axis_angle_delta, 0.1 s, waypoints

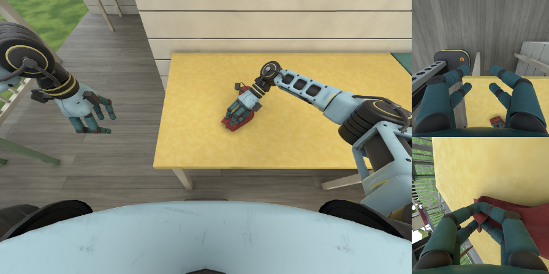R 469 -105 831, -38 58 -72, 39 -60 -70, 0, tips 19 -4 130, 19 5 130, -19 7 130, -19 -9 131. L 362 308 971, 0 0 -100, 100 0 0, 32, tips 18 25 131, 19 -24 131, -19 -24 131, -19 24 131. Base. Head 0 62. Camera 118 1 1343, 47 0 -88, 0 -100 0

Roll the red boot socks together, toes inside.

right position: 0.0 0.0 0.0; thumb: 0.0 1.9 -1.2; index: 0.0 -3.0 -2.2; middle: 0.0 -2.9 -2.0; ring: 0.0 3.3 -2.3
left position: 0.0 0.0 0.0; rotation: 0.26 0.02 0.97 0.5; gripper: 3.2; thumb: 0.0 -0.1 0.0; index: 0.0 0.0 0.0; middle: 0.0 0.0 0.0; ring: 0.0 0.0 0.1
base: 0.0 0.0 0.0
head: -0.7 -0.3
